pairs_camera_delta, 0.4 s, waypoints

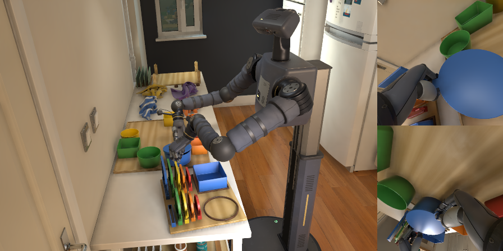R -63 85 1671, 5 52 -85, 5 85 53, 0, tips 15 41 123, 20 53 126, 2 53 126, -12 47 122, -28 49 109. L -51 167 1525, 6 89 45, 96 -17 22, 0, tips 15 -45 123, 23 -49 125, 6 -46 123, -10 -43 56, -22 -42 51. Base. Camera 894, -5 -89 -45

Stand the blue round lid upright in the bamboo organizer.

R: position x=+0 y=-5 z=-1 rotation rx=+0.2 ry=-0.8 rz=-0.5 grip=+1 thumb thumb_x=+4 thumb_y=+38 thumb_z=-22 index index_x=-1 index_y=-26 index_z=-13 middle middle_x=+3 middle_y=-15 middle_z=-8 ring ring_x=+0 ring_y=+0 ring_z=+0 little little_x=+0 little_y=+0 little_z=+0 | L: position x=-1 y=-10 z=-4 rotation rx=-0.2 ry=-0.3 rz=-0.2 thumb thumb_x=+6 thumb_y=-37 thumb_z=-24 index index_x=-6 index_y=+21 index_z=-12 middle middle_x=-2 middle_y=+16 middle_z=-11 ring ring_x=+0 ring_y=+0 ring_z=+0 little little_x=+0 little_y=+0 little_z=+0 | base forward=+0 left=+0 turn_left=+0.0
